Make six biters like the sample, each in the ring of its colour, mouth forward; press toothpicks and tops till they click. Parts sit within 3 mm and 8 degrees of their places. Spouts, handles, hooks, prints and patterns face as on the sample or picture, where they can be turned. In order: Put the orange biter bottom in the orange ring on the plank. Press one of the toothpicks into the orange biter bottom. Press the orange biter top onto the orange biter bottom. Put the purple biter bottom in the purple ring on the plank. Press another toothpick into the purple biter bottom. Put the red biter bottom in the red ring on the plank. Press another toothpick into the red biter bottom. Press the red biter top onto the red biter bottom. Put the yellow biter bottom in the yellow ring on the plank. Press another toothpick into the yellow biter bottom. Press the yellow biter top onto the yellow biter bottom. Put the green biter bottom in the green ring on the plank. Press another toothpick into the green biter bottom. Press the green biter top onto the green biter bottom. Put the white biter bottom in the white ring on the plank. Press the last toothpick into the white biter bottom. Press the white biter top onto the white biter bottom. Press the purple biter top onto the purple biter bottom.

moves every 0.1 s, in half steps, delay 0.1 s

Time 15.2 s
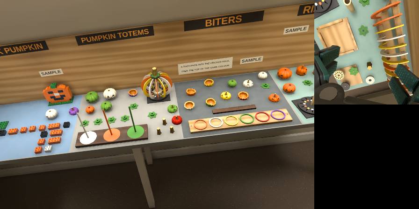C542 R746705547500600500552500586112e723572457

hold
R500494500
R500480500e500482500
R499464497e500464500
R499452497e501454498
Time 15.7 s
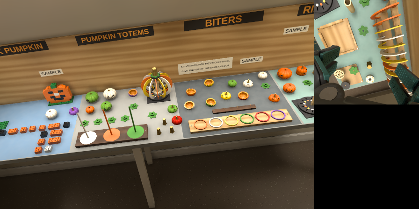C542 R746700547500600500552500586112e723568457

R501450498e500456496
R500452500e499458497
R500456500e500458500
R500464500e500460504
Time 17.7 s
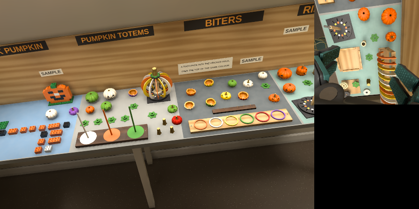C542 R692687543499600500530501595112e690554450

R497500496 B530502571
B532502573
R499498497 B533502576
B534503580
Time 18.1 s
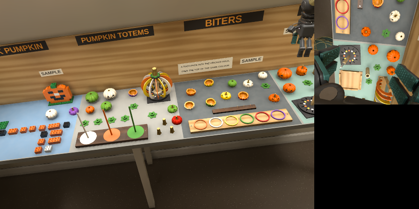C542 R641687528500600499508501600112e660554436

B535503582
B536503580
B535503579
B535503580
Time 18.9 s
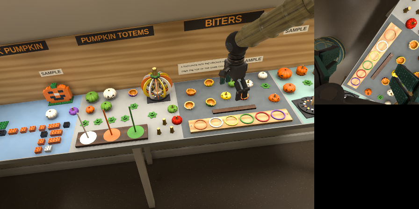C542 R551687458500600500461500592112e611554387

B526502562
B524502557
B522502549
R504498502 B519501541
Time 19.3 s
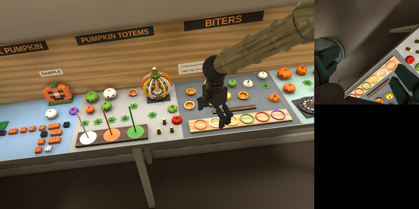C542 R529687423500600500445500584112e600554364

B515501535
R503500504 B511501528
B508501521
B505501512
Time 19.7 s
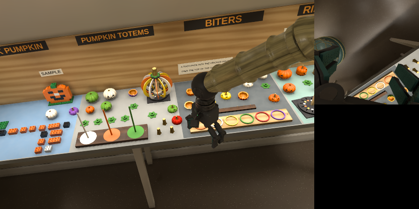C542 R520687406500600500439500579112e596554352

R503498504 B503501504
B504501496
B508501487
B514500477
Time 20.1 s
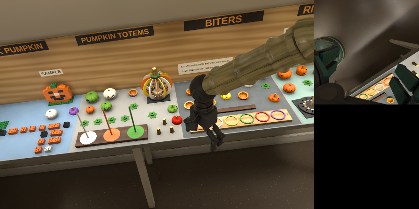C542 R519687406500600499439500579112e594554352

R498502499 B520500467
R499502502 B525500458
R501500503 B530499449
B535498440
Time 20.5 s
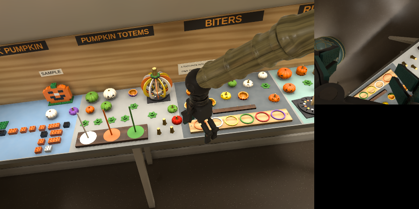C542 R516687419500600500448500585112e585554357

R499500502 B539498435
B542497431
R500500500 B545497425
B548496422
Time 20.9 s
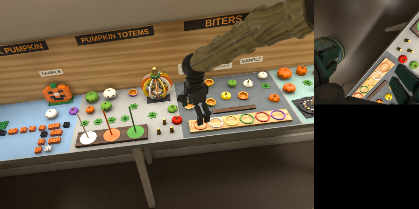C542 R517687447500600499468500595112e572554369

B551496419
B553495418
R500500500 B554495416
B554495416
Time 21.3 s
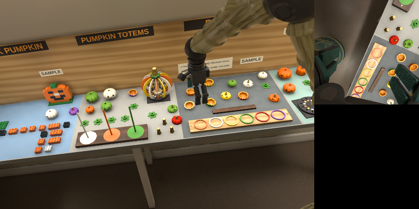C542 R523687473500600500490500599112e558554388

B554495417
B553495419
B552495423
B550495426
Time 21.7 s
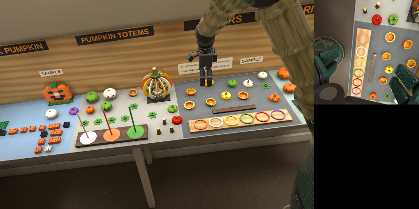C542 R537687501500600500515501599112e550554409

B548496430
R500500500 B545496435
B541496439
B538497445
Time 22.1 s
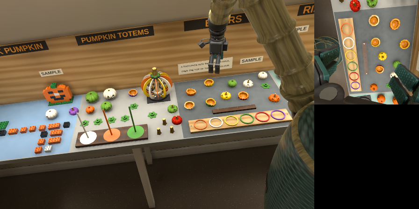C542 R553687521500600500536501593112e547554429

R501498498 B533497453
B529498458
B524498467
B518498474
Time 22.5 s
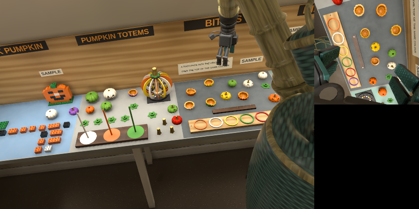C542 R565687532499600500548501588112e546554441

R498500499 B512498482
R497498496 B508499489
hold
hold
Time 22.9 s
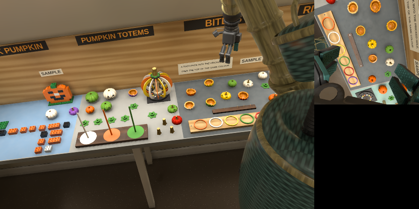C542 R567687535499600500551501586112e546554445

hold
hold
hold
hold
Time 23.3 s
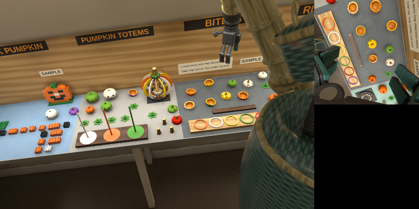C542 R568687535500600500551500586112e546554445

hold
hold
R500492500e500494500
R500478500e500478500
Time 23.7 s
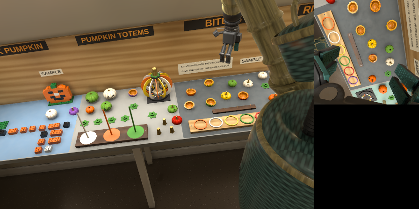C542 R568686535500600500551500586112e546553444

R499462497e500464500
R499456497e500458500
R501462498e501460503
R498476499e499474502
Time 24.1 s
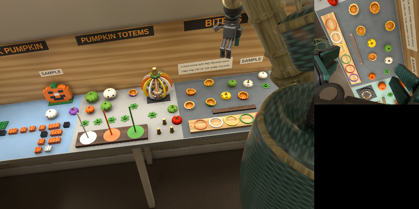C542 R568678535500600500551500586112e546545444

hold
hold
hold
R500498500
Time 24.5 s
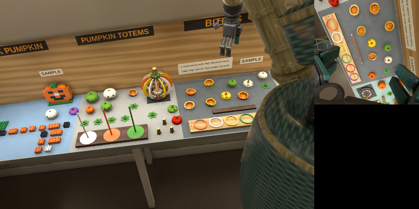C542 R568677535500600500551500586112e546544444

hold
R494508503500490500465
R481528510500470500500
R466548520500450500500
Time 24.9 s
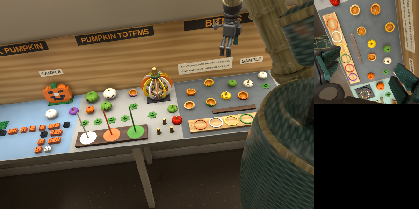C542 R566680536500600500542500591092e548544447

R453564527500432500500e528510566
R445574529500422500500e529518575
R442576530500416500500e533522582
R444574531500416500500e532528584
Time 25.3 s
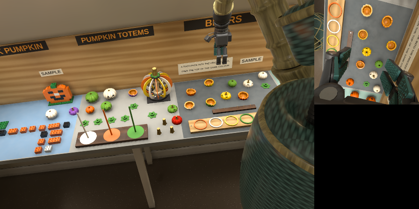C542 R555695542501600499486501599077e554548463

R444576531502418501500e528534586
R443578533501418503500e524542586
R443576533501416503500
R444576531500416500500
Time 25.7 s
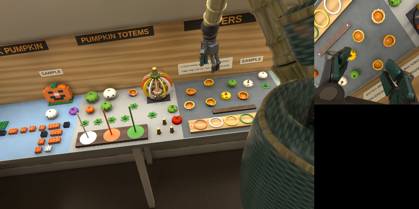C542 R543712549500600499430501572077e559557482

R443576528500418500500
R441576529501418503500e505562574
R442576530501418503500
R444578531502416501500
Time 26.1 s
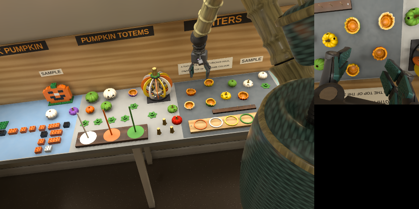C542 R528731557501600500400501509077e559571498

R444582531502416501500e519580577
R452580526499426502500e538582580
R466574520499448502500e540578572
R480556512501468503500e531558551
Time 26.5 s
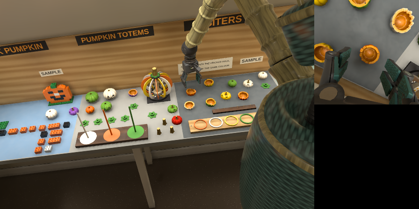C542 R519748563501600499407500462077e564588514

R492526502e517528523
Re506506506
hold
R501498498
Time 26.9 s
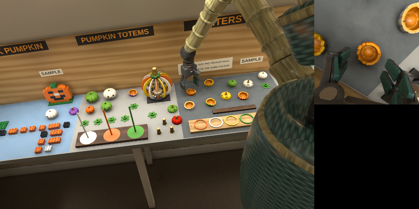C542 R518749562500600500409500459077e566592517

R503506495
R506512481
R508518473
R506526481
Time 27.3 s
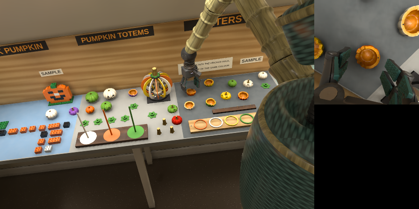C542 R520753559500600500409500459077e565592517

R504530493
R503526499
R500514500
hold
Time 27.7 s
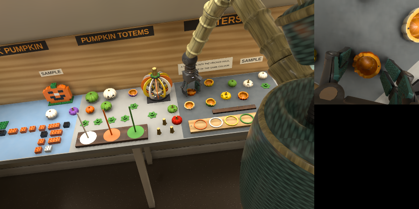C542 R520757559500600500409500459077e564595518

hold
R498498499500500500476
R500500500
hold
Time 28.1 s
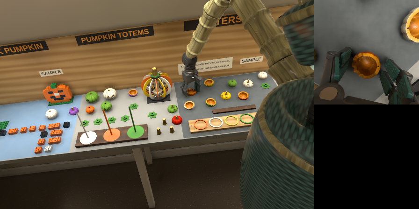C542 R520757559500600500409500459057e564596518

hold
hold
hold
R500474500
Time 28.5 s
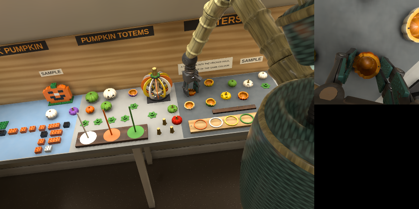C542 R520757559500600500409500459055e564596518

R499446497
R501422482502512501500
R503416465500530500500
R502434442501552498500
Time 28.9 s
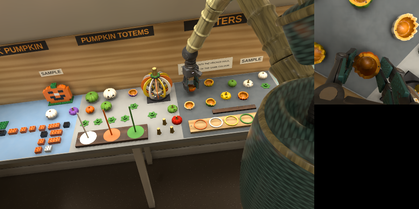C542 R520743555499600500405499469055e567583512

R505462425501570498500
R505484416500576500500e437454431
R506494414498578499500
R507498417498578499500
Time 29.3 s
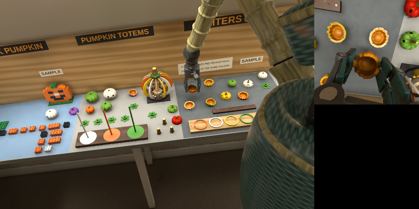C542 R522738538500600500403500524055e555572497

R505500416500576500500
R506500414500578500500
R504498413500578500500
R503498415500576500500
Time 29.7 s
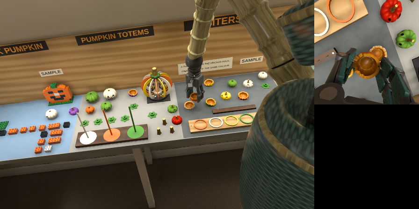C542 R523738519500600501433499574055e544567485

R505500416498576499500
R507500417498576499500
R506502414500578500500e467488452
R505510416500576500500e471498466
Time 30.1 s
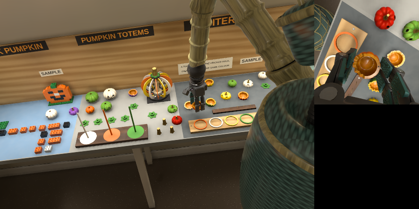C542 R524738501500600501486499599055e536564474

R506522419499572502500e477510488
R504542443499552502500e484528521
R503552470498530499500e491540545
R502536488498512499500e497530535
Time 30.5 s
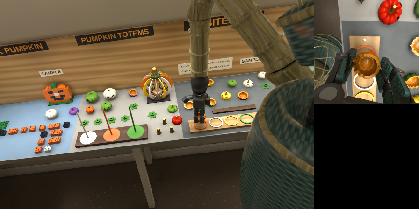C542 R525746488500600501526499596055e532570476

Re501510514
hold
hold
R502516501
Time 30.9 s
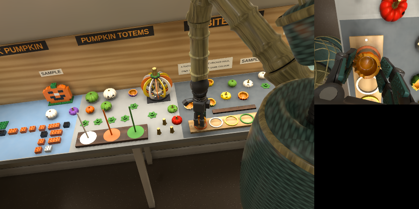C542 R525748487500600501527499596055e532571478

R503532504
R502530501
R498518499500500500511
R499506497
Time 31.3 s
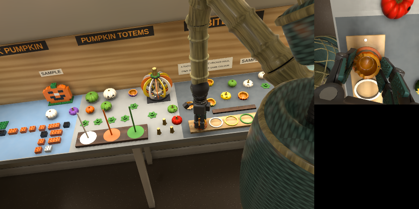C542 R525754488500600500527500596059e531576483

hold
hold
hold
R500500500
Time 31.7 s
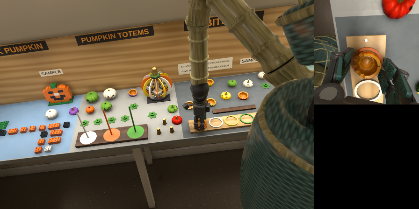C542 R526754488500600500527500596066e531576483

hold
hold
R500480500
R503462504500504500500
R523464524500524500500
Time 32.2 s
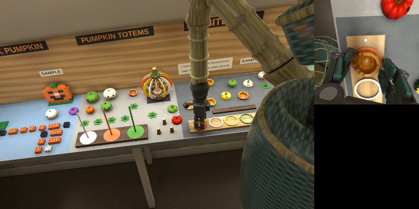C542 R526750488500600500528500596066e532573480

R548480549500546500460
R564494571500560500460
R569500579500566500460
R568502576500566500461
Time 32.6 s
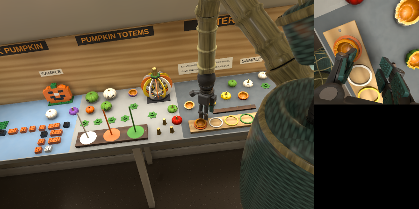C542 R538747502500600500565500576030e543571488

R568502571502564501500
R558504561503556499500
R543506546501540498500
R523504524501522498500
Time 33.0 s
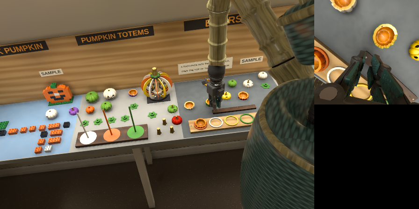C542 R551748516499600500590501544016e551573496

R508498507
R500496500
hold
hold
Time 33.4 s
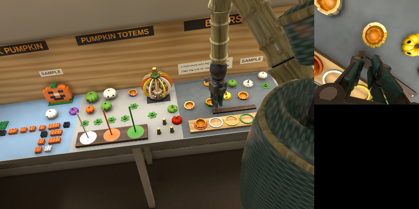C542 R552748517500600500591500541016e552573496

hold
R496500498
R495500497
hold
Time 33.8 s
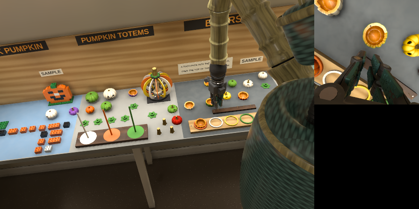C542 R551748517500600500591500541016e551573496

hold
hold
R502516501
R501532503
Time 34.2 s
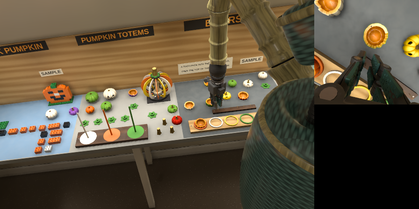C542 R551750517500600500591500541016e551574497

R503532504
R502522501
hold
R499500497
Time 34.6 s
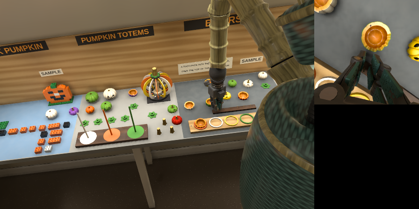C542 R551755517500600500591500541016e553578502

R499498497500500500484
R502500501
R502500501
hold
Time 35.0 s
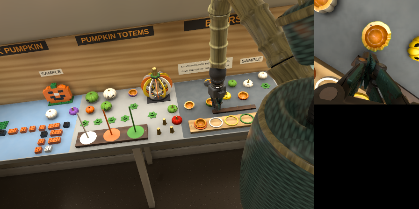C542 R551755517500600500591500541001e553578502

hold
hold
R501466498
R496436495e469448435
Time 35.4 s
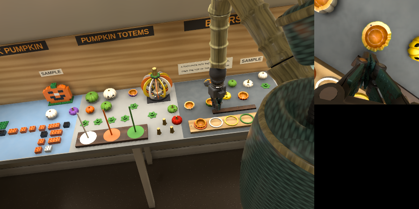C542 R551753518500600500591500541001e553576500

R471440477e447454423
R444462460
R429476454
R427478453
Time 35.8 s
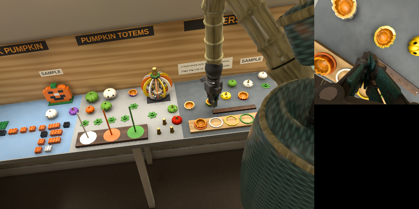C542 R541743511500600500591500541001e540568483

R429474450
R430472448
R440478456
R452484467e465494440
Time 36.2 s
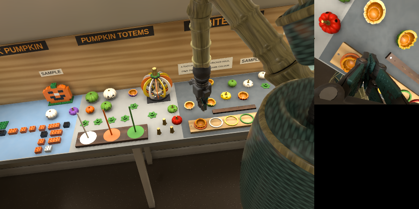C542 R527737500501600500591499541001e528565465

R475490484e483496465
R491496495e496498491
Re503500504
hold
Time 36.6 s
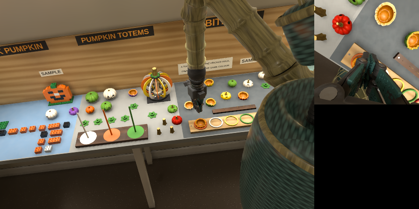C542 R524736498500600500591500541001e525565461

hold
hold
R501498498
R503498499
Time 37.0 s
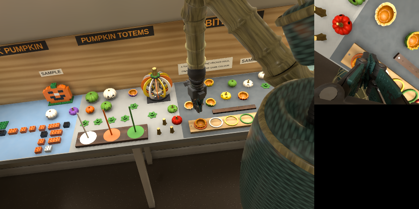C542 R524736498500600500591500541001e525565461

hold
R502500501
hold
hold
